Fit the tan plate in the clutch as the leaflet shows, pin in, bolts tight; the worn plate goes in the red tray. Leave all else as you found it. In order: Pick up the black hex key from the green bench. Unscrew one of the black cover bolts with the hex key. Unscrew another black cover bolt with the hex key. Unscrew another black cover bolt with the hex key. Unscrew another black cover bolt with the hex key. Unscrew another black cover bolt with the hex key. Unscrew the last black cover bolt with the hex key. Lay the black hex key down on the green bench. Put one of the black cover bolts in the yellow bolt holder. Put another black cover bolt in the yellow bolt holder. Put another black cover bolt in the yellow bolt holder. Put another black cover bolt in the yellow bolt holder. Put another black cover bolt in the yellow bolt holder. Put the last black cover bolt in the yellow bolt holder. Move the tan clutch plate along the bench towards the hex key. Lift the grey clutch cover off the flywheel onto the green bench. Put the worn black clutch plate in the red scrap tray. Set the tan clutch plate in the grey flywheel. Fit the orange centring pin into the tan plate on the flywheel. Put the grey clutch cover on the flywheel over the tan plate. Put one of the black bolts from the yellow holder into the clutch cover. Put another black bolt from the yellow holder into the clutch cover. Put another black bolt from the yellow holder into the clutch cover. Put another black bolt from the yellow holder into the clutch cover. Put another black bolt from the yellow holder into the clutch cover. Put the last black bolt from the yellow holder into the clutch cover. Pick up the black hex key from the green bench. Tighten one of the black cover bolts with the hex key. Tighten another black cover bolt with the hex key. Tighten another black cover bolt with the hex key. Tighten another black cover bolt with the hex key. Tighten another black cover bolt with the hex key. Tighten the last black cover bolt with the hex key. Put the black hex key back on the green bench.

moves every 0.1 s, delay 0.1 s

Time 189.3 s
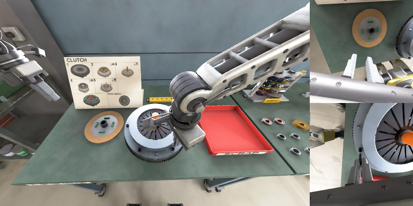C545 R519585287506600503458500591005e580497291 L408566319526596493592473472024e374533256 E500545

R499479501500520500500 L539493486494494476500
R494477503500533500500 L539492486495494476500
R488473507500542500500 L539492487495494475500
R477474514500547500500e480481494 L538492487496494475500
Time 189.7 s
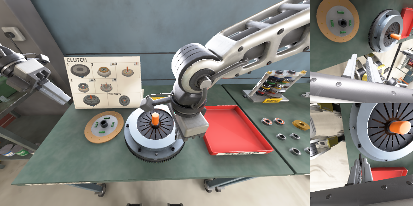C545 R517572288506600500495500600005e580489286 L427563312563577488575436486024e372535250 E500545

R468479520500548501500e471483497 L537491488497494475500
R462483524501546501500 L537491488497494475500
R460486526502544502500 L538491488498494475500
R459487528502543502500 L537490488499494475500
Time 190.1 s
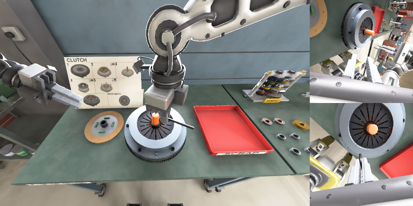C545 R503563297504600497561500579005e565483285 L444559306588547491547412496024e370535243 E500545

R459488528502542501500 L535490488499494476500
R460488526502541501500 L534491489499494477500
R463489524503538501500 L533492490500495479500
R472491519502529500500 L530494492500496484500
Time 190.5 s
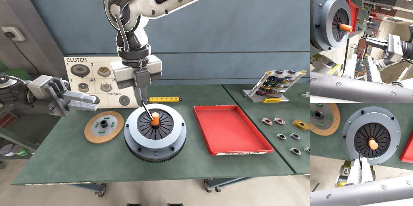C545 R487558308501600498594500535005e552482286 L458555301598518498518402500024e370535240 E500545

R482494513502520500500 L526496496500497489500
R491497507501510501500 L520497498
L513499499500499498500
R500500500500500500500 L507500500
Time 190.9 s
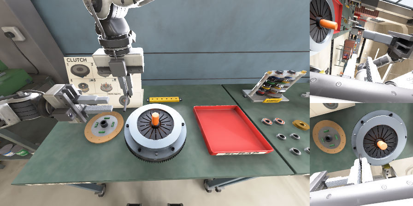C545 R479555314500600500600500503005e542482285 L469553299600500502500400500024e371538242 E500545

L502500500
hold
hold
L509500500
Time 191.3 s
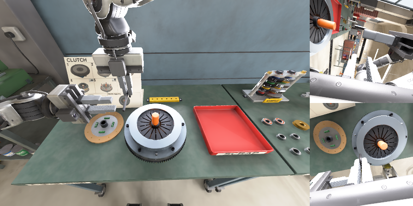C545 R478555314500600500600500502005e542482285 L471553299600499503499400500024e371539243 E500545

R500501501 L517500501
L520500501501501500500
L518500500e503505513
L511501500
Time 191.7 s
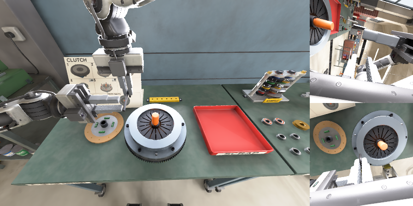C545 R478555314500600500600500503005e542483285 L478553299600499502499400500024e372542249 E500545

hold
R500500499
hold
L500500500500500501476
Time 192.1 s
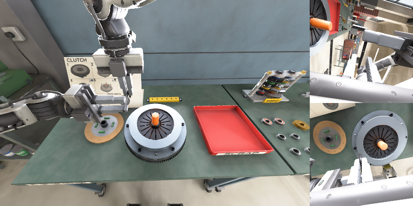C545 R478555314500600500600500503005e542483285 L480553299600499502499400500024e372542250 E500545

hold
hold
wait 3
R500500500500500500518
hold
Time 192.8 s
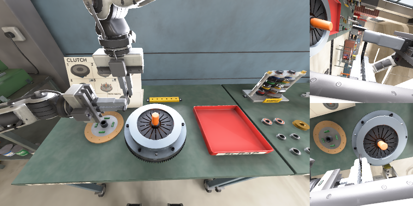C545 R478555314500600500600500503005e542483285 L480553299600500502500400500006e372542250 E500545

hold
hold
R500500501
R500500503
R499501504
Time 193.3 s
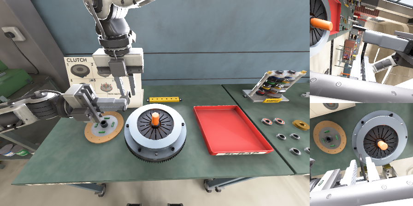C545 R478555314500600500600500503023e542483285 L480553299600500502500400500006e372542250 E500545

hold
R500500500
hold
hold
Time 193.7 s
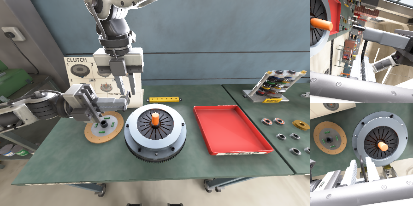C545 R478555315500600500600500503023e542483285 L480553299600500502500400500006e372542250 E500545

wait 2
L499500500499499500500
hold
L500500500500500500500
hold
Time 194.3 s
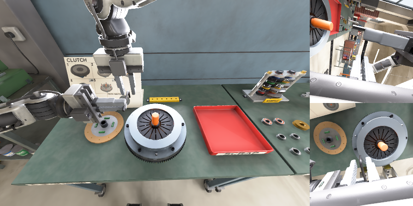C545 R478555315500600500600500503023e542483285 L479553299600500503500400500006e372542249 E500545

hold
R500500500500500500477
hold
hold
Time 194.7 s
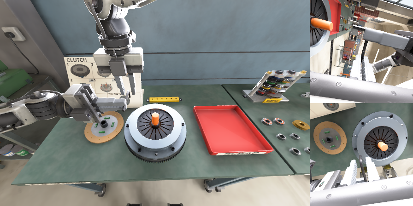C545 R478555315500600500600500503005e542483285 L479553299600500503500400500006e372542249 E500545

hold
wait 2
L500499500500500500518
hold
L500500500
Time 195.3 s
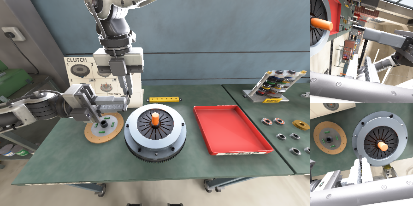C545 R478555315500600500600500503005e542483285 L479553299600500503500400500024e372542249 E500545

hold
L495500500
L486500500
L474500499
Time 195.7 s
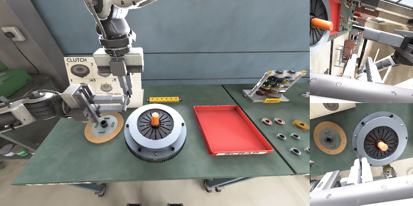C545 R478555315500600500600500503005e542483285 L478553299600500503500400500024e372541249 E500545

L464500499
L464500499
L472500499
L483500500
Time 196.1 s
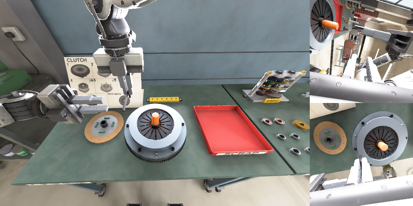C545 R478555315500600500600500503005e542483285 L464553299600500503500400500024e370536240 E500545

hold
L499500500
hold
hold
L491503503500502507500
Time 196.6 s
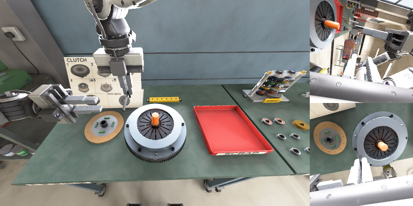C545 R478555315500600500600500503005e542483285 L461553299600500503500400500024e370534238 E500545

L479507509500504516500
L459511521501507526500
R501500500500499500500e499498498 L443515531502509535500
R507502495500492500500e506496498 L438518526503510543500
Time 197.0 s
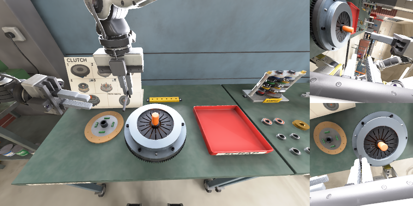C545 R479555315500600500600500503005e542483285 L444557307593536494536407496024e370535242 E500545

R515506489500483500500 L439519516505511547500
R525509482500472500500 L437517515507511548500
R533512476499462500500 L434515519509511547500e507494527
R537514473499457500500 L436513522510511544500e506493520
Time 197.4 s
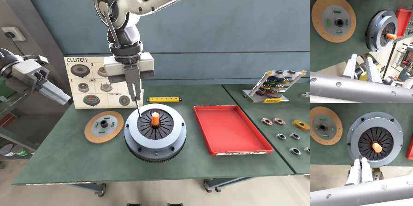C545 R488559308500600500590500543005e553482285 L416565315546588490586453479024e373535254 E500545

R538515473499456500500 L442510522510510538500
R539515473500455500500 L455506517509508529500
R538515473500455500500 L470504511506506519500
R538515472499455499500e538511497 L486502505503504510500
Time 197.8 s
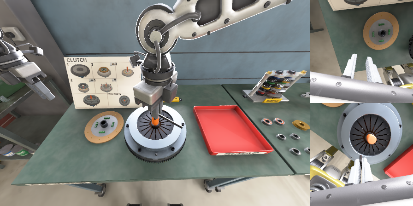C545 R505566296499600501543500590005e572485286 L396568323503600499594497466024e374533257 E500545

R536516474499456499500e534512496 L496501502
R527520481500462500500
R517524488500469500500
R508526494499478499500
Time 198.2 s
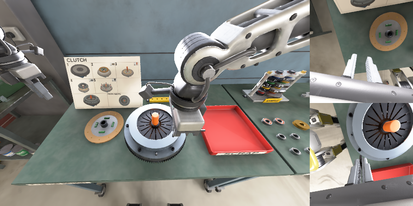C545 R516573287499600500492499600005e582489285 L395568324500600500594500465024e374533258 E500545

R502525498499485499500
R500524501500487500500
R500524501500488500500
R500521501500489500500e493509508
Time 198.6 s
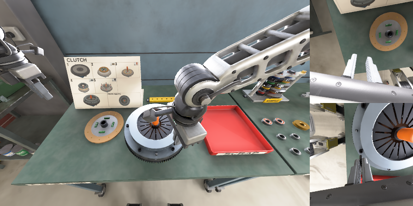C545 R518584286500600500468500595005e582496290 L395568324500600500594500465024e374533258 E500545

R499517501500491500500
R499510500501495500500
hold
hold
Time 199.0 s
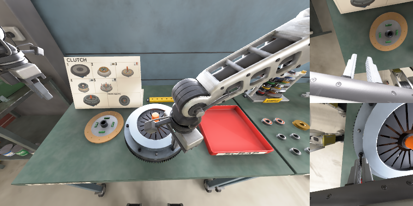C545 R518591287500600500458500591005e579500293 L395568324500600500594500465024e374533258 E500545

hold
R500501500
R500502501499499501500
R500502501499494501500
R500501501500488500500
